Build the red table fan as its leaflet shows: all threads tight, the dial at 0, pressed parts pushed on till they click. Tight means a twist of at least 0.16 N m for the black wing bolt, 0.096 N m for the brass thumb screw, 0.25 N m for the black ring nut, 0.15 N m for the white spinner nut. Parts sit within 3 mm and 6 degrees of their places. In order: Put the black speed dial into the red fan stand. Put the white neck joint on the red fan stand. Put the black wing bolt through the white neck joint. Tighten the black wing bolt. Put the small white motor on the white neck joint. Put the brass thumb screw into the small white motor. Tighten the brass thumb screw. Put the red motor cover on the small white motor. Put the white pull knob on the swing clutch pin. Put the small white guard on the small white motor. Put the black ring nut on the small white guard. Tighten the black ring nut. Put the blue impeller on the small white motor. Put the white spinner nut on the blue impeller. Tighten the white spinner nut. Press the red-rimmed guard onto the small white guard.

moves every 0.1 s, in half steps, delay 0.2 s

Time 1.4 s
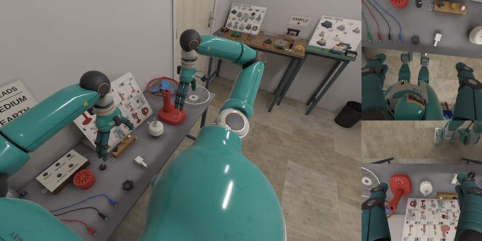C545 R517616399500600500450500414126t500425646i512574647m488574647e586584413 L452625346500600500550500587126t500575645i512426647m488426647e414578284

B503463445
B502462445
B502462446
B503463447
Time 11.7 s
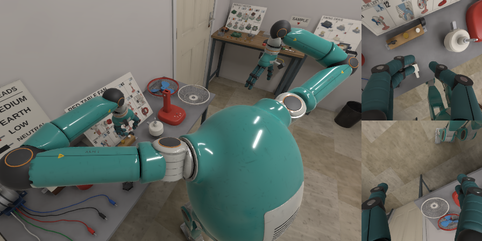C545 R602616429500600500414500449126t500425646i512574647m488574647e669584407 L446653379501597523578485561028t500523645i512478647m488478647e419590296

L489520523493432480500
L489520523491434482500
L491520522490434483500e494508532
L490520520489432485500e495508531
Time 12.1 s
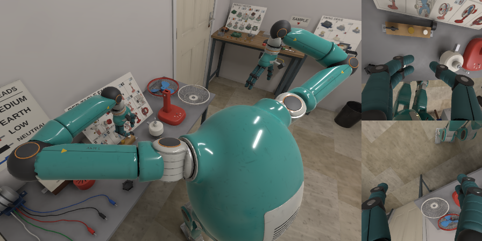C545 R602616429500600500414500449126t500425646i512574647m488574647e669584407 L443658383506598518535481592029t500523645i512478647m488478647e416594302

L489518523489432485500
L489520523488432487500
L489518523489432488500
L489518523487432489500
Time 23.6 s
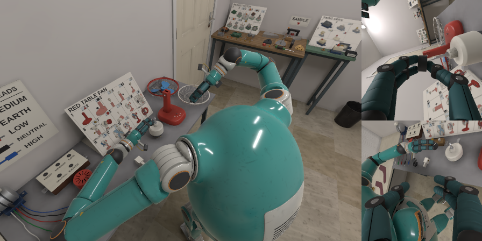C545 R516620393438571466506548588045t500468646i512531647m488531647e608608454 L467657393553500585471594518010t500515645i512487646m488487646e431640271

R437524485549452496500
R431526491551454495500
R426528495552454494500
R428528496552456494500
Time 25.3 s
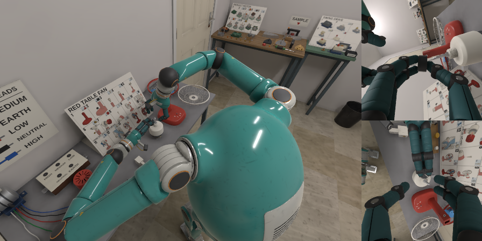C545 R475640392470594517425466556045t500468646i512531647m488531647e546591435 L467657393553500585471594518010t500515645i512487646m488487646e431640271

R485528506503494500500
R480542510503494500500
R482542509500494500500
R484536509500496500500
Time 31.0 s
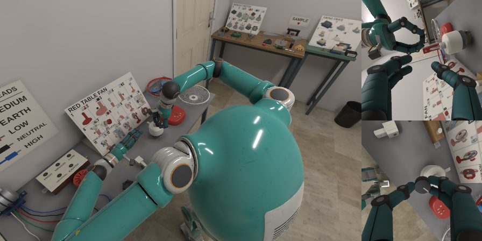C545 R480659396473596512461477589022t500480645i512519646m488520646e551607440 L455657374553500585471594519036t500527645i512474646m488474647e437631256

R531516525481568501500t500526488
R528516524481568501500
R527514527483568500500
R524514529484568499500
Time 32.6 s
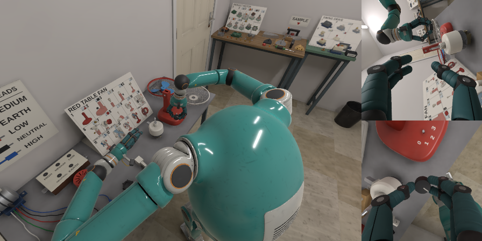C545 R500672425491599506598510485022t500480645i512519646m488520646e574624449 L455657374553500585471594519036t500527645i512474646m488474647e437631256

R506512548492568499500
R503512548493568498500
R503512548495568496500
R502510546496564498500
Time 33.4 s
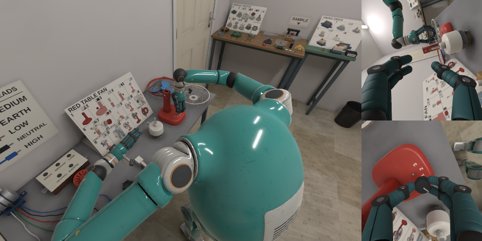C545 R502677445498600501540502408022t500480645i512519646m488520646e577628449 L455657374553500585471594519036t500527645i512474646m488474647e437631256

R498502514500516500500
hold
hold
hold
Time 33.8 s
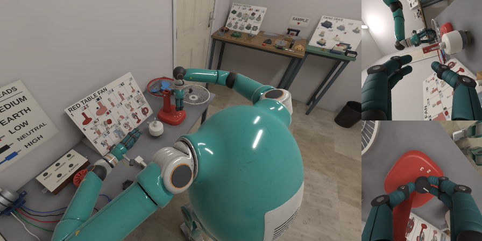C545 R502678450499600500522501403022t500480645i512519646m488520646e577628449 L455657374553500585471594519036t500527645i512474646m488474647e437631256

R496516498498500501500
R493530498
R494538495500498503500
R493532498
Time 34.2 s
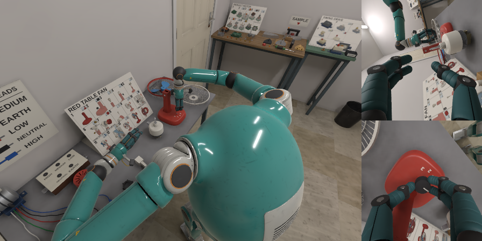C545 R501680449498600500522500403022t500480645i512519646m488520646e576630449 L455657374553500585471594519036t500527645i512474646m488474647e437631256

R496520498
hold
hold
hold
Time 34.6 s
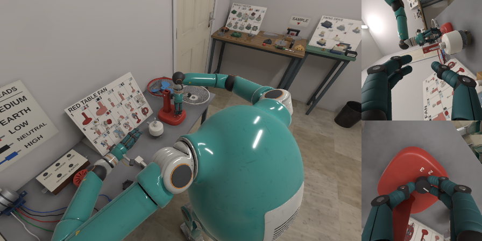C545 R500686449497600500523501403022t500480645i512519646m488520646e576632448 L455657374553500585471594519036t500527645i512474646m488474647e437631256

R501502502
R501504502
R501506502
R501506502
R498506501
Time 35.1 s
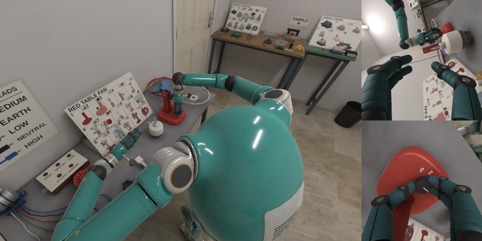C545 R500686449497600500523501403022t500480645i512519646m488520646e577632448 L455657374553500585471594519036t500527645i512474646m488474647e437631256

Rt500521492i500485495m500482493
R497506500t500523490i500483494m500480492
Rt500526488i500481493m500477491
R499500498t500523489i500482493m500479491
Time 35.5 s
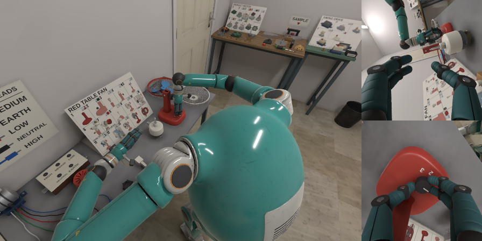C545 R500687449497600500523501403022t500480645i512519646m488520646e576633448 L455657374553500585471594519036t500527645i512474646m488474647e437631256

Rt500524489
R500500500t500523490
Rt500518493i500487496m500484494
R500500500
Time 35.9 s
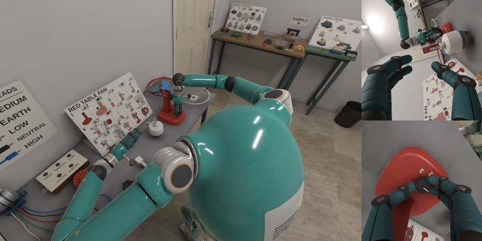C545 R500687449497600500523501403022t500480645i512519646m488520646e577633448 L455657374553500585471594519036t500527645i512474646m488474647e437631256

hold
R498502501t500518493
R498504501
hold
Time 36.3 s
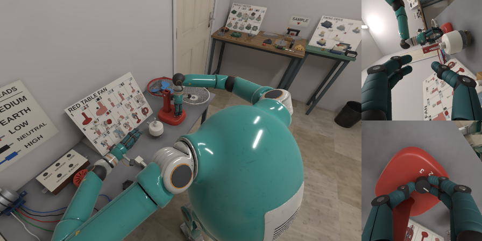C545 R500687449497600500523501403022t500480645i512519646m488520646e577633448 L455657374553500585471594519036t500527645i512474646m488474647e437631256

R499502498
hold
hold
hold
R498502501500500503500
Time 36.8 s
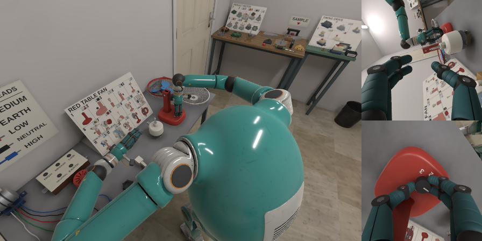C545 R500688449497600500523501403022t500480645i512519646m488520646e577633448 L455657374553500585471594519036t500527645i512474646m488474647e437631256

R498504501498500504500
R498506501t500520492i500485495m500482493
R497508500t500523490i500483494m500480492
R497512500t500525488i500481492m500478490
R500514500
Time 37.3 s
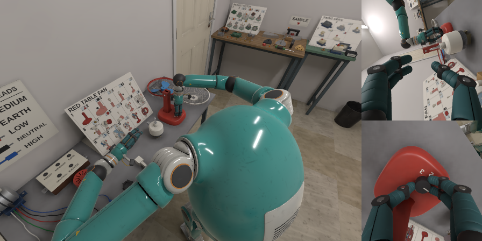C545 R500689449495600499523500403022t500480645i512519646m488520646e577634448 L455657374553500585471594519036t500527645i512474646m488474647e437631256

R500516500m500478491
R499518498i500481493
R499520498
R499520498
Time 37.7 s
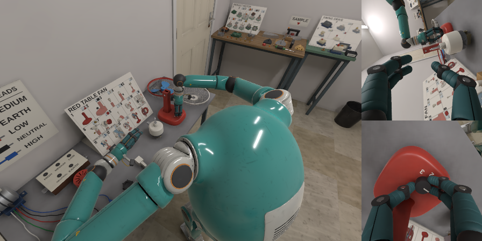C545 R500689449495600499523501403021t500481644i512519645m488520646e578634448 L455657374553500585471594519036t500527645i512474646m488474647e437631256

Rt500526488i500480493m500479492
hold
R499516498
R499510498
R499504498
R499500498
R499500498
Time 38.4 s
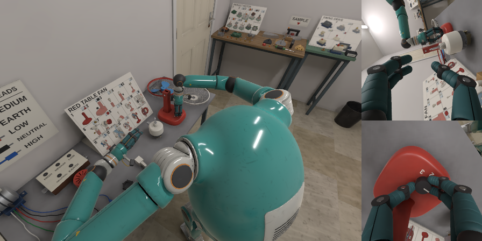C545 R500689449495600499523500403021t500481644i512519645m488520646e577634448 L455657374553500585471594519036t500527645i512474646m488474647e437631256

R499498498
R497496500
R497496500
hold
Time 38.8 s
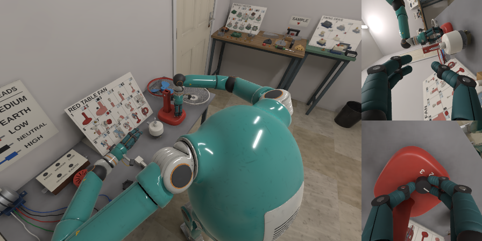C545 R500688449496600499523500403021t500481644i512519646m488520646e577634448 L455657374553500585471594519036t500527645i512474646m488474647e437631256

hold
hold
R499502498
R499506498
hold
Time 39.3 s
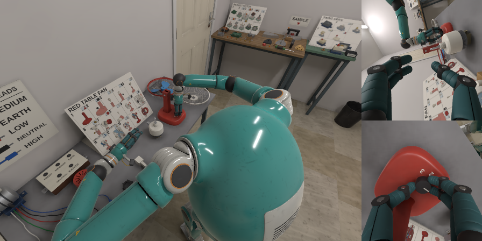C545 R500688449495600499523500403021t500481644i512519646m488520646e577634448 L455657374553500585471594519036t500527645i512474646m488474647e437631256

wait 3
R500500500
R500502500
R499506498
R499510498t500523490i500482493m500480493
R499512498t500525488i500480492m500478492
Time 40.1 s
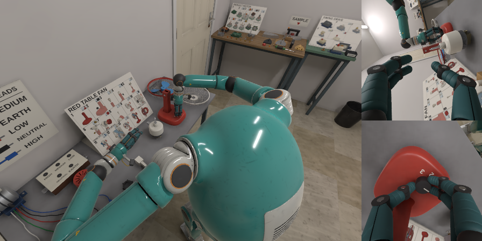C545 R500689449495600499523500403021t500481644i512519646m488520646e578634448 L455657374553500585471594519036t500527645i512474646m488474647e437631256

R500516500
R500520500
R500522500
R499526498
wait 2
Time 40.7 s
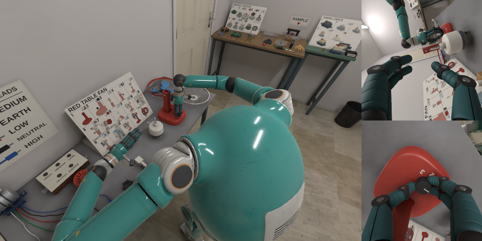C545 R500689449495600499523501403021t500481644i512519645m488520646e577634447 L455657374553500585471594519036t500527645i512474646m488474647e437631256

R500518500
R500512500
R499506498
R499500498
R499498498
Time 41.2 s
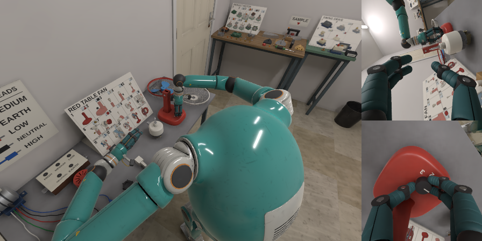C545 R500689449495600499523500403021t500481644i512519645m488520646e577634448 L455657374553500585471594519036t500527645i512474646m488474647e437631256

R499496498
R499496498
R499494498
hold
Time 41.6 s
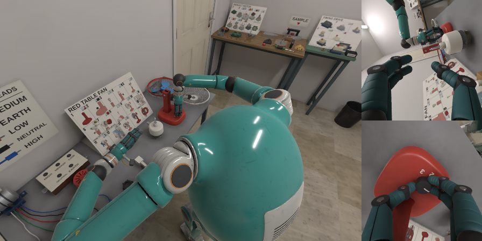C545 R500688449495600499523500403021t500481644i512519645m488520646e577634448 L455657374553500585471594519036t500527645i512474646m488474647e437631256

hold
hold
R500504500
R500508500
hold
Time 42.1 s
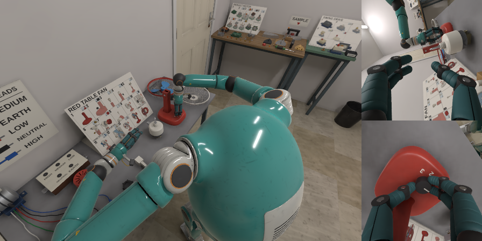C545 R500688449495600499523500403021t500481644i512519645m488520646e577633448 L455657374553500585471594519036t500527645i512474646m488474647e437631256

R499504498t500520492i500484495m500482494
Rt500517493i500486495m500484494
Rt500519492i500485495m500483494
Rt500523489i500481493m500480492
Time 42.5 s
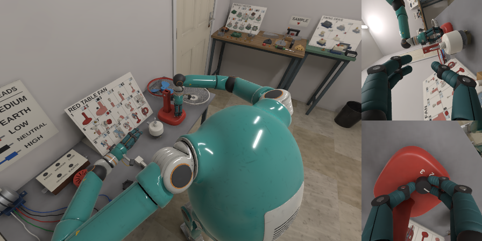C545 R500689449495600499523500403022t500481644i512519646m488520646e577634448 L455657374553500585471594519036t500527645i512474646m488474647e437631256

R500500500t500525488i500479492m500478491
hold
R499502498
R499506498t500520492i500484495m500483494
R500508500t500519492i500485495m500484494
R500512500t500522491i500483494m500482494
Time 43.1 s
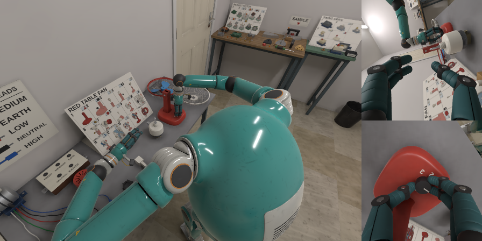C545 R500689449495600499523500403021t500481644i512519646m488520646e577634448 L455657374553500585471594519036t500527645i512474646m488474647e437631256

R500516500t500524489i500481492m500480492
R499522498t500525488i500479492m500479492
R499526498i500480492
R500530500i500480493m500479492
hold
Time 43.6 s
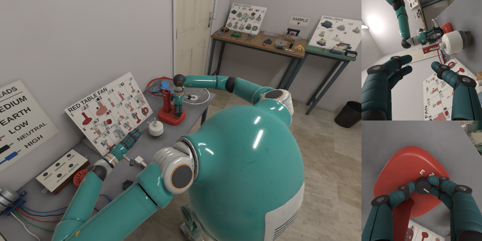C545 R500689449495600500523501403021t500481644i512519645m488520646e577634447 L456657374553500585471594519036t500527645i512474646m488474647e437631256

hold
R500522500
R500514500
R500506500
R499500498
R499496498
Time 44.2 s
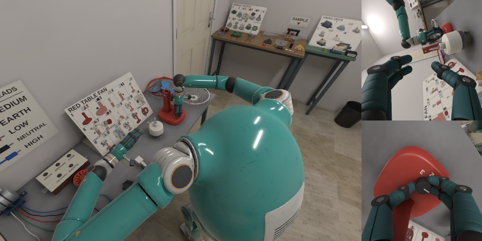C545 R500689449495600499523500403021t500481644i512518645m488520646e577634448 L455657374553500585471594519036t500527645i512474646m488474647e437631256

R499496498
R499496498
R499496498
R499496498
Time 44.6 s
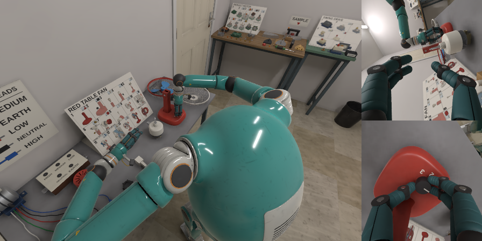C545 R500689449495600499523500403021t500481644i512519645m488520646e577634448 L455657374553500585471594519036t500527645i512474646m488474647e437631256

hold
hold
hold
R499504498
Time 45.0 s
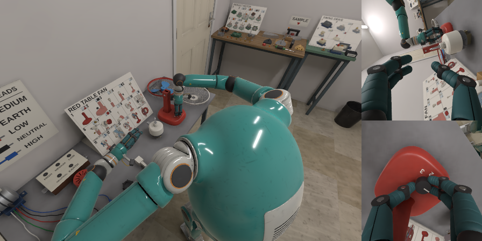C545 R500688449495600499523500403021t500481644i512519645m488520646e577633448 L455657374553500585471594519036t500527645i512474646m488474647e437631256

R499506498
R500506500
hold
hold
Rt500520492i500484494m500483494
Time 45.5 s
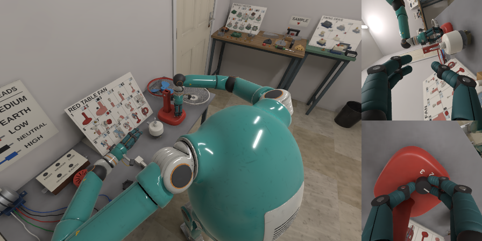C545 R500689449495600499523500403021t500481644i512519645m488520646e578634448 L455657374553500585471594519036t500527645i512474646m488474647e437631256

Rt500513496i500489497m500489497
Rt500505499i500496499m500496499
Rt500500499i500501500m500501500
Rt500499499i500502500m500502500
Rt500499499i500502500m500502500
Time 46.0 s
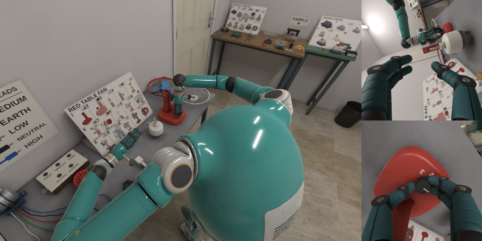C545 R500689449495600499523500403024t500479645i512520646m488521646e578634448 L455657374553500585471594519036t500527645i512474646m488474647e437631256

hold
R499500498
R499490498500498497500
R499478498501494494500
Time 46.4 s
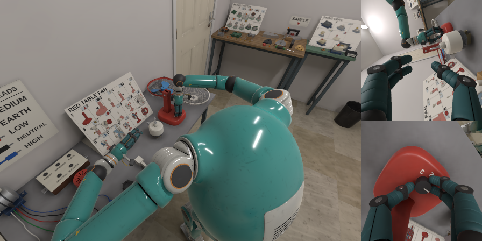C545 R500689449495600499523500403027t500478644i512522646m488523647e577634448 L455657374553500585471594519036t500527645i512474646m488474647e437631256

R499474498501494494500
R500478500501494494500t500501502i500497501m500496500
R500486500t500502502m500495500
R498494501t500498501i500496500m500495500
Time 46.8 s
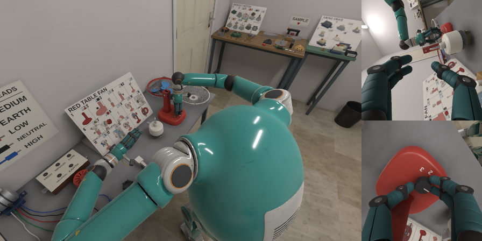C545 R500685449499600500527500404027t500478644i512522646m488523647e575631448 L455657374553500585471594519036t500527645i512474646m488474647e437631256

R500500503i500498500m500501500
Rt500512496i500493498m500492498
R500502503t500524491i500486495m500485495
Rt500527488i500483493m500481492
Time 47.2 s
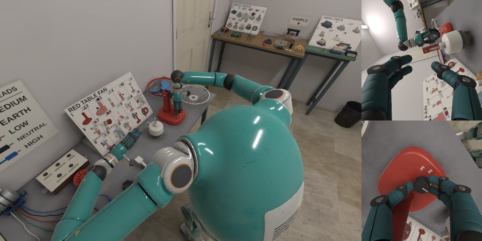C545 R500683449500600500528500404027t500476646i512519647m488521647e575630448 L455657374553500585471594519036t500527645i512474646m488474647e437631256

R500500503t500523489i500482493m500480492
Rt500523490i500481493m500479492
R500500503
hold
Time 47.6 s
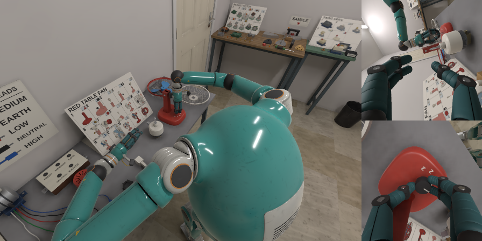C545 R499683449500600500528500404021t500481645i512518646m488520647e575630448 L455657374553500585471594519036t500527645i512474646m488474647e437631256

R498504501
R500508500
R500510500
R500508500
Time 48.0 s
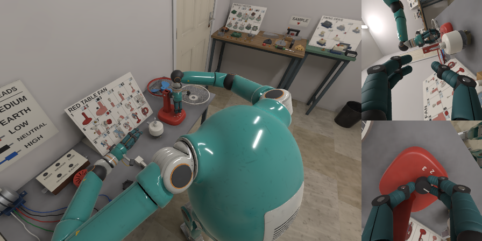C545 R499684450500600500528500404021t500481645i512518646m488520647e574630448 L455657374553500585471594519036t500527645i512474646m488474647e437631256

R500506500
R500508500
R500508500
R500506500
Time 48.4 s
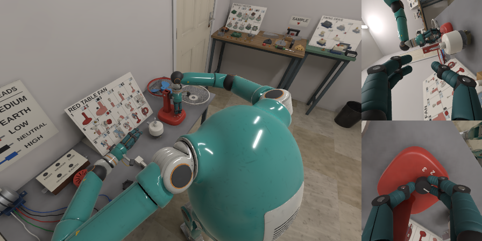C545 R499686450500600500528500404021t500481645i512518646m488520647e574631448 L455657374553500585471594519036t500527645i512474646m488474647e437631256

hold
R500502500
hold
hold
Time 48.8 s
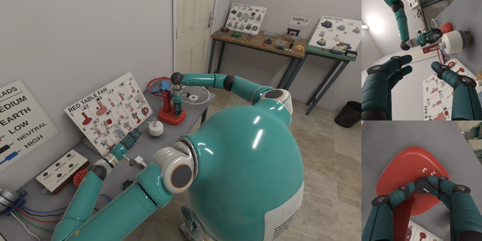C545 R499687450500600500528500404021t500481645i512518646m488520647e574632448 L455657374553500585471594519036t500527645i512474646m488474647e437631256

R502500499501504502500
R503500498501506504500
R503500498500508507500
R503500498500508507500
R503500498502508506500
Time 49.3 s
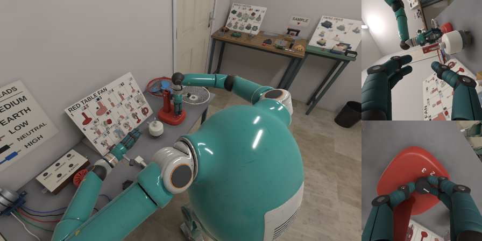C545 R500687449497600500524501403021t500481645i512518646m488520647e577632448 L455657374553500585471594519036t500527645i512474646m488474647e437631256

R503500498502508506500
R502502499
R500504500
R498504501500500500500
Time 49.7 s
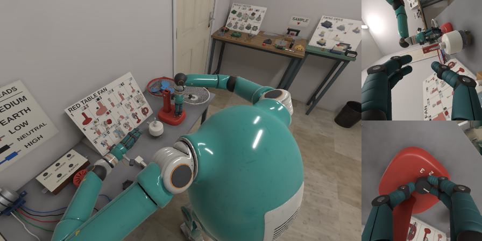C545 R500687449493600502519503402021t500481645i512518646m488520647e579633448 L455657374553500585471594519036t500527645i512474646m488474647e437631256

R498504501
R499504498t500525488i500479491m500477490
Rt500526488i500478491m500476490
R499504498
R502502499
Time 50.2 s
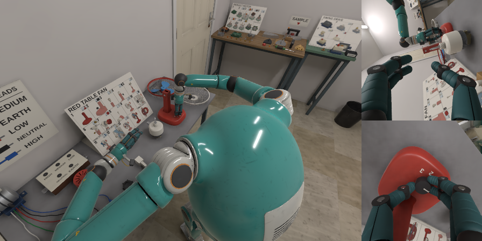C545 R500687449493600502519503402021t500481645i512518646m488520646e579634448 L455657374553500585471594519036t500527645i512474646m488474647e437631256

hold
R501500502
hold
R500500503
R498502501
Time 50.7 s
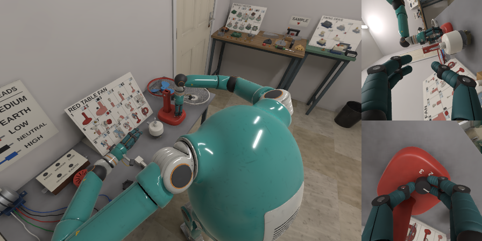C545 R500688449493600502519503402021t500481645i512518646m488520646e580634448 L455657374553500585471594519036t500527645i512474646m488474647e437631256

hold
R500502500
R500502500
R500502500
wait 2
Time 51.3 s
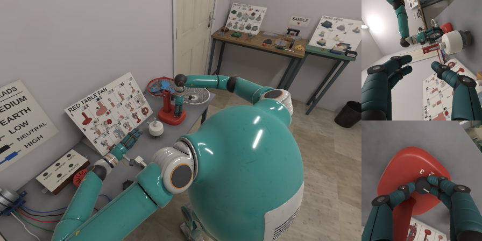C545 R500688449493600502519503402021t500481645i512518646m488520646e579634448 L455657374553500585471594519036t500527645i512474646m488474647e437631256

Rt500514495i500489496m500488496
Rt500501500i500499500m500499500
Rt500499500i500501500m500501500
Rt500498500i500503500m500503500
Rt500497500i500503500m500503500
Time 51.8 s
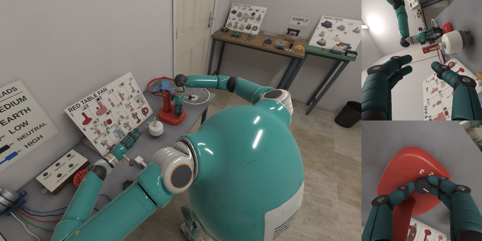C545 R500688449493600502519503402024t500479645i512519647m488521647e579634448 L455657374553500585471594519036t500527645i512474646m488474647e437631256

Rt500494500i500507500m500506500
Rt500494500i500507500
Rt500496500i500505500
hold
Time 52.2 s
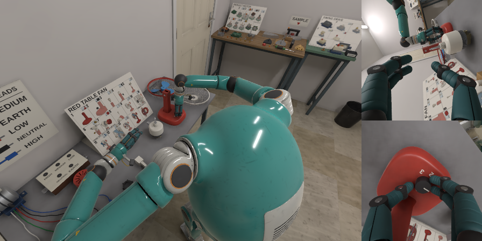C545 R500688449493600502519503402037t500472645i512526647m488527647e579634448 L455657374553500585471594519036t500527645i512474646m488474647e437631256

hold
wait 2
R498492501499496496500
R497482500498492491500
R497478500498490491500
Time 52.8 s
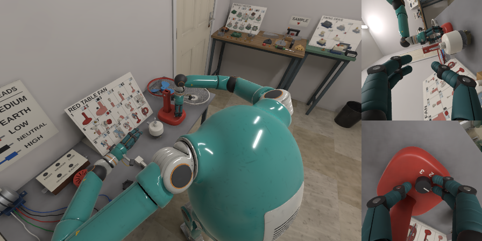C545 R500687449495600501521502402039t500472645i512527647m488528647e579633448 L455657374553500585471594519036t500527645i512474646m488474647e437631256

R497480502498490491500
R498488501498494494500
R497496502
hold
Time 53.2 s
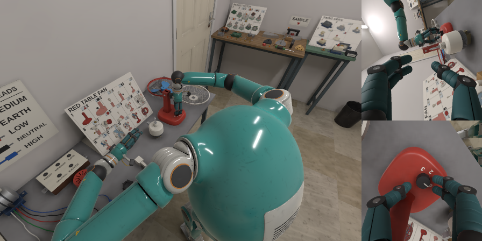C545 R500684449500600500526500403039t500472645i512527647m488528647e575630448 L455657374553500585471594519036t500527645i512474646m488474647e437631256

hold
Rt500504500i500495500m500495500
Rt500505500m500494500
R501500502t500505500i500495500
Rt500505500i500495500m500494500
